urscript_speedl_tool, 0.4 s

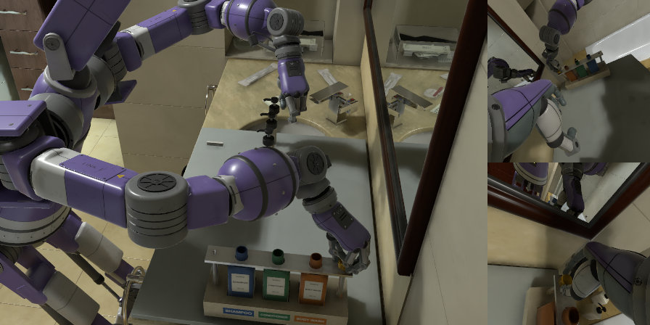R 197 745 664, 1 100 0, 79 -1 -62, 18, tips 14 29 124, 24 63 125, 6 61 125, -10 42 57. L 104 644 1043, 0 100 1, -20 -1 98, 32, tips 16 -15 109, 16 -79 109, 6 -44 74, -10 -40 66. Base. Camera 921, 0 60 80, 100 0 0

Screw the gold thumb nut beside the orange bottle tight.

speedl(in_tool([-0.001, -0.002, 0.000, 0.00, 0.00, 1.12]), a=5) # right
rq_move(247) # right
set_thumb([0.000, 0.000, 0.000]) # right
set_index([0.000, 0.000, 0.000]) # right
set_middle([0.000, 0.000, 0.000]) # right
set_ring([0.000, 0.000, 0.000]) # right
speedl(in_tool([0.000, 0.000, 0.000, 0.00, 0.00, 0.00]), a=5) # left
rq_move(170) # left
set_thumb([0.000, 0.000, 0.000]) # left
set_index([0.000, 0.000, 0.000]) # left
set_middle([0.000, 0.000, 0.000]) # left
set_ring([0.000, 0.000, 0.000]) # left
set_base([0.000, 0.000, 0.000])
